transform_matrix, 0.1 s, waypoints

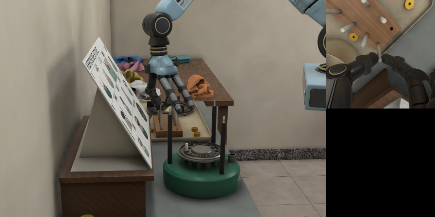R 652 126 929, -6 3 -100, -86 51 7, 3, tips 0 -16 175, 30 113 166, 0 10 177, -30 113 166. Base. Camera 241 1598 1369, 25 -92 -29, -96 -27 0
matrix: -0.508 -0.859 -0.062 0.652 -0.861 0.507 0.033 0.126 0.003 0.070 -0.998 0.929; gripper: 0.003; thumb: 0.000 -0.016 0.175; index: 0.030 0.113 0.166; middle: 0.000 0.010 0.177; ring: -0.030 0.113 0.166
base: 0.000 0.000 0.000

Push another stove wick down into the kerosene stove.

matrix: -0.511 -0.857 -0.060 0.647 -0.859 0.510 0.033 0.146 0.002 0.069 -0.998 0.979; gripper: 0.000; thumb: 0.000 -0.010 0.173; index: 0.030 0.103 0.173; middle: 0.000 0.001 0.173; ring: -0.030 0.104 0.172
